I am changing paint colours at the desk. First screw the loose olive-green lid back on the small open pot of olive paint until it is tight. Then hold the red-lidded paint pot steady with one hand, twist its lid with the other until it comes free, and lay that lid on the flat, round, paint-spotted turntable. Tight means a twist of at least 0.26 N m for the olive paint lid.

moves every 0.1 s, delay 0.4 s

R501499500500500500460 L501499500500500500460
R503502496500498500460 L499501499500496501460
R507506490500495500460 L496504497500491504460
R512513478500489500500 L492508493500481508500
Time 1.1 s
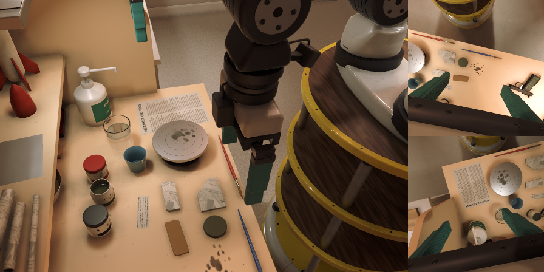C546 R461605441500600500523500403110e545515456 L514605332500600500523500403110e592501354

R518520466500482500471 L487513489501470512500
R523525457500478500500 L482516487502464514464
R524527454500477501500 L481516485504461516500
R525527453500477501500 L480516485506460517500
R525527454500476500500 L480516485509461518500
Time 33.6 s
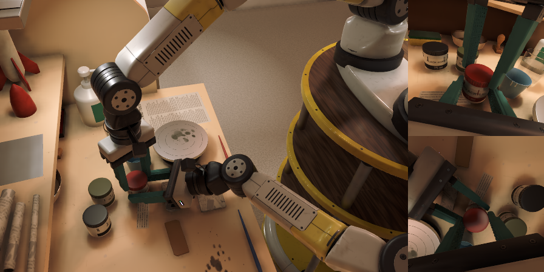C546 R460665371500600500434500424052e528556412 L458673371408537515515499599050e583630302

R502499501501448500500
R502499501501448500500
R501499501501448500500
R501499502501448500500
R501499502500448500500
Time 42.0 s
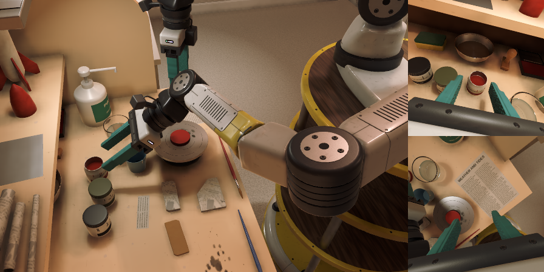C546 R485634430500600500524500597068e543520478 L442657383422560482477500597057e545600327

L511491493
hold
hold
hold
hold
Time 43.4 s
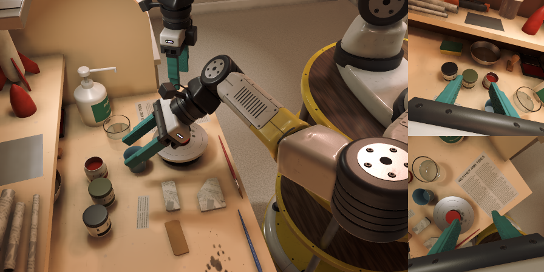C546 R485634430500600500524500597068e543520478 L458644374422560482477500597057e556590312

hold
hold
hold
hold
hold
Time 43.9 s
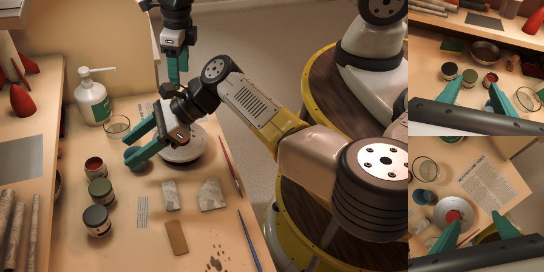C546 R485634430500600500524500597068e543520478 L457644374422560482477500597057e556590312

done
